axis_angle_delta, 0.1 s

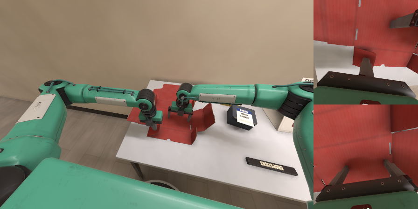R 551 -35 15, 0 0 -100, 1 -100 0, 110. L 434 94 42, 0 -17 -99, -1 -99 17, 0. Base. Camera 131 17 546, 68 15 -72, 21 -98 0

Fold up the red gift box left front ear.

right position: 0.0 0.0 -1.2; rotation: 0.87 0.44 0.24 0.6
left position: 0.1 -0.9 -2.1; rotation: -1.00 0.01 0.00 2.6
base: 0.0 0.0 0.0
